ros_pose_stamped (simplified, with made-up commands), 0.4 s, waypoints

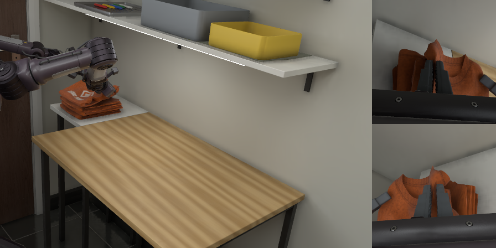R 673 -218 129, 90 18 -39, -9 -82 -57, 8. L 739 -72 129, 52 -73 -44, -46 -67 58, 4. Base. Camera -885 -1226 722, 86 34 -37, 40 -91 10
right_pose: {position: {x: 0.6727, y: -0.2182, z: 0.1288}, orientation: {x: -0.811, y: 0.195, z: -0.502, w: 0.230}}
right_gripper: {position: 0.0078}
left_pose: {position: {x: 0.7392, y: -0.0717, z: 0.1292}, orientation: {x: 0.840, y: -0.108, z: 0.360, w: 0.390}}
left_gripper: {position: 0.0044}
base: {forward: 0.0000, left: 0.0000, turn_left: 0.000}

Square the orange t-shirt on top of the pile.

right_pose: {position: {x: 0.6735, y: -0.2186, z: 0.1257}, orientation: {x: -0.786, y: 0.222, z: -0.496, w: 0.295}}
left_pose: {position: {x: 0.7399, y: -0.0713, z: 0.1264}, orientation: {x: 0.829, y: -0.074, z: 0.324, w: 0.449}}
left_gripper: {position: 0.0038}
base: {forward: -0.0001, left: -0.0005, turn_left: -0.001}
